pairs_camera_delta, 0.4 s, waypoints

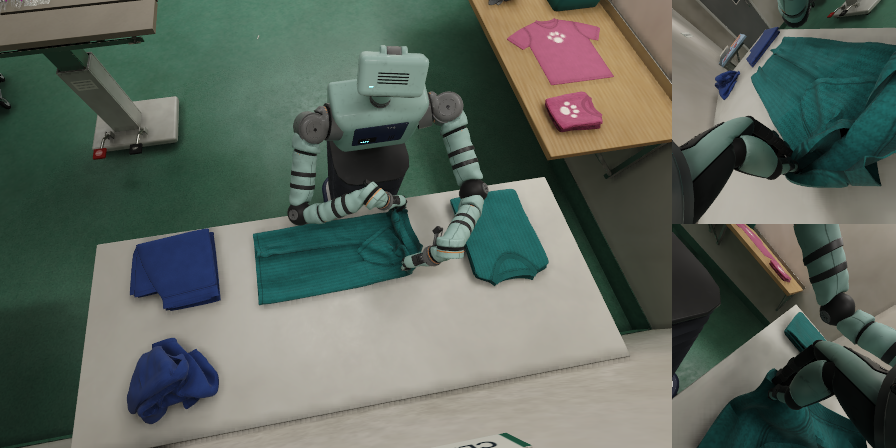R 225 -59 1171, 10 36 93, 98 -20 -3, 1, tips 12 29 105, 17 41 105, 4 43 107. L 258 145 1087, 10 36 93, 97 -24 -1, 0, tips 13 -33 105, 17 -47 105, 4 -44 105. Base. Camera 1147, 0 -37 -93

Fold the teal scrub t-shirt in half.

R: position x=-21 y=-4 z=-20 rotation rx=+0.3 ry=+1.4 rz=-0.6 grip=-1 thumb thumb_x=+7 thumb_y=+41 thumb_z=-25 index index_x=-2 index_y=-23 index_z=-14 middle middle_x=+1 middle_y=-16 middle_z=-10 | L: position x=-21 y=-4 z=-21 rotation rx=+0.3 ry=+1.3 rz=-0.6 thumb thumb_x=+6 thumb_y=-40 thumb_z=-27 index index_x=+0 index_y=+24 index_z=-13 middle middle_x=+0 middle_y=+13 middle_z=-7 | base forward=+0 left=+0 turn_left=+0.0
